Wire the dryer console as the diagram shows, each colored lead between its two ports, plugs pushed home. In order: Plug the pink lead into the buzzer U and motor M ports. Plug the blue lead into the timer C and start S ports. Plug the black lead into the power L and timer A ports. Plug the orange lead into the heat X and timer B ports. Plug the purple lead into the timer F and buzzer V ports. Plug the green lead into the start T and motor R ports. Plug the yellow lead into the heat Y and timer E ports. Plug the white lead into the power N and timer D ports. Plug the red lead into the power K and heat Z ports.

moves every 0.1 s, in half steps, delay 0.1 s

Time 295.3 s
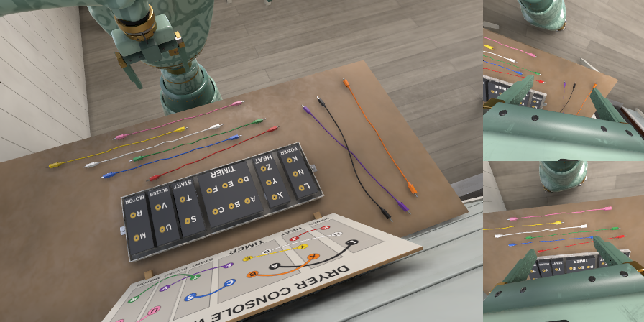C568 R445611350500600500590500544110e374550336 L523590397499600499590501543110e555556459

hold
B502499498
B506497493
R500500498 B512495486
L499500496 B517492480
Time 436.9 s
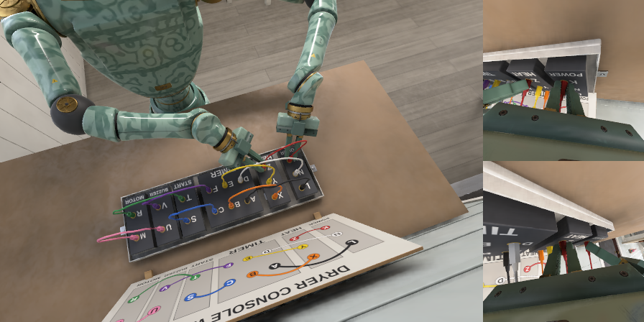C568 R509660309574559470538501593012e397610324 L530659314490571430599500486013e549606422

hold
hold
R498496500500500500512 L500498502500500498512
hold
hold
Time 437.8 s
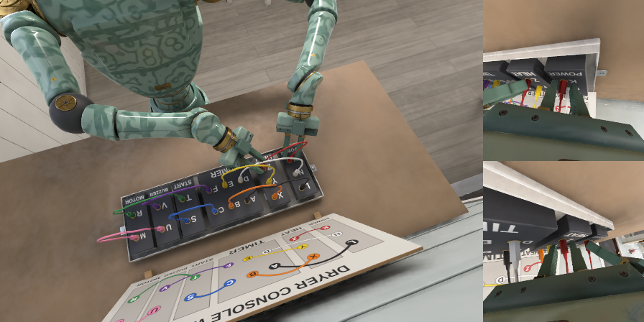C568 R509660309574560470538500593024e397609324 L530659314491571430599500486025e549606423

L498500500
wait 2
R498496502 L498496502
R487476507 L501474514
R472452512 L504450528
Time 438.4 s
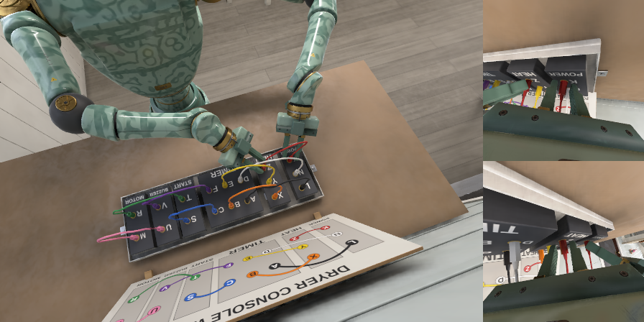C568 R508659309574560470538501593024e396608322 L529658315490571430599500486025e549605424

R448430523503498505500 L505430554504502499500
R425420530504498511506 L505426574510506500520
R401428525505498515500e426418469 L494434571514508499500
R384448514508498517517e413426473 L476452552516510497523
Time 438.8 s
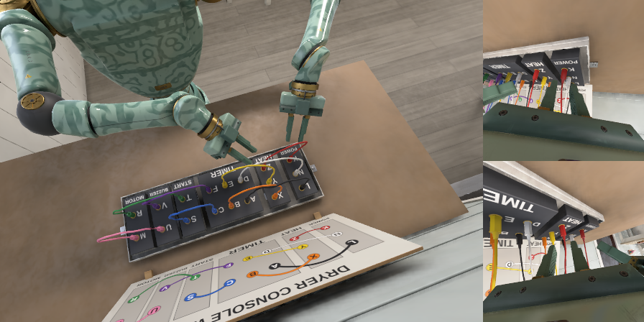C568 R495643314571564471537501593030e383594315 L531643327489574434599500484045e549599436

R373470500510498518500e402440480 L459470529518510496500
R369484491508498519516e391454486 L446484514518510496512
R368492487508498517500e389462495 L440492505516510497500
R365494488508498519516e382470502 L439492503516510497509
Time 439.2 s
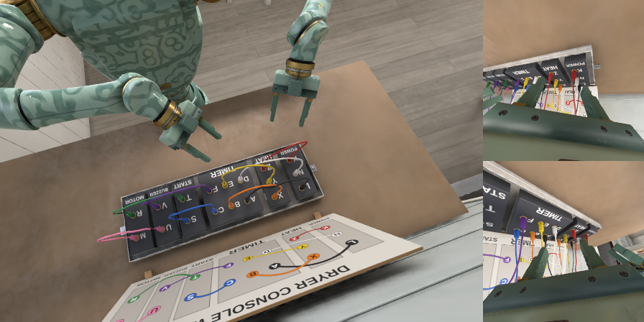C568 R467637313563574476536501593063e359583312 L521638333487582444597500476071e550598432

R366496487508496519500e386478512 L441492502516508497500
R368494487506496519500 L441494502514508497500e499492449
R368494487506498519500 L439494503513510495500e497486446
R371494488508498517500 L444492504513510495500
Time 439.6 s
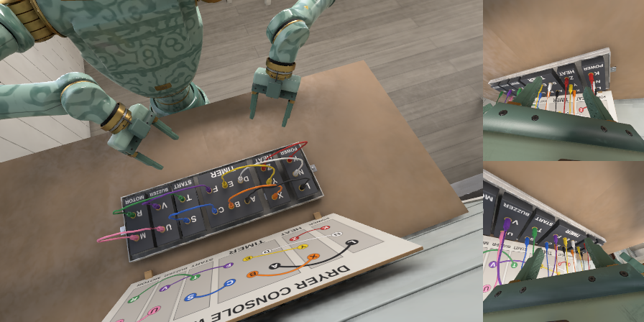C568 R438636310553582480534501594079e334579316 L508636334486588455595500470080e550597420

R394496490507498515500 L453494502511506496500
R425498493504500511500 L465496501510504498500
R462500496 L484498501
R487500499501500504500
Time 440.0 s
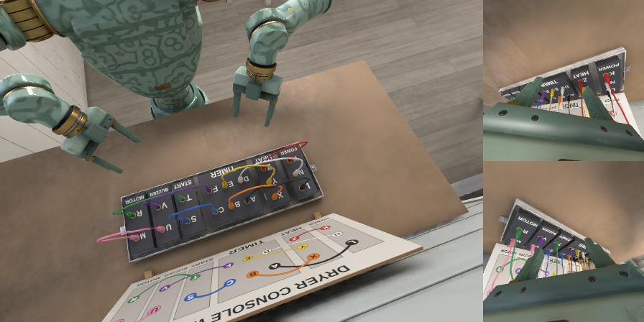C568 R418635307546587484533500594079e320580322 L498635334486592463594500466080e548595412

R498500500
hold
hold
hold
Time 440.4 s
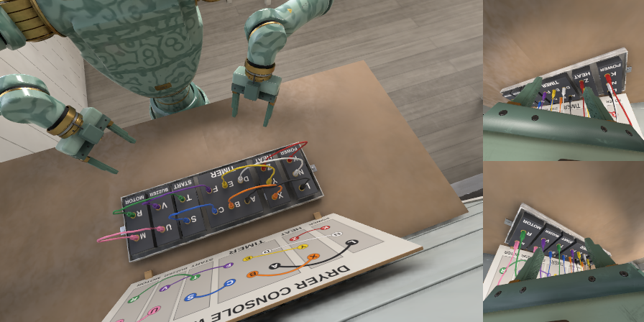C568 R417635307545588484533500594079e320580322 L498635334486592463594500466080e548595412

hold
hold
hold
hold
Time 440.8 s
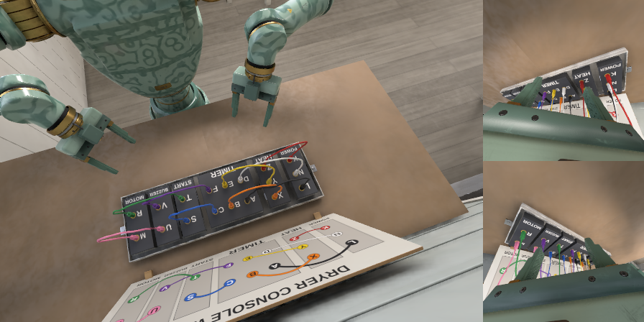C568 R417635307545588484533500594079e320580322 L498635334486592463594500466080e548595412

hold
hold
hold
hold
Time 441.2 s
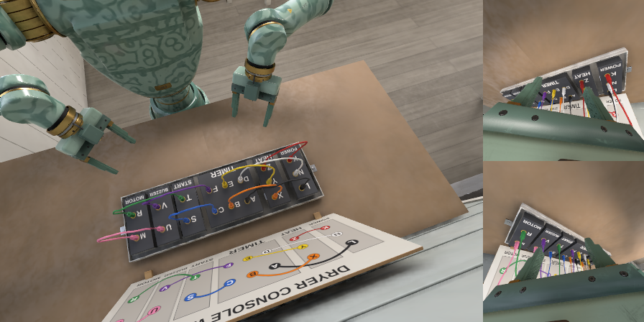C568 R417635307545588484533500594079e320580322 L498635334486592463594500466080e548595412

done
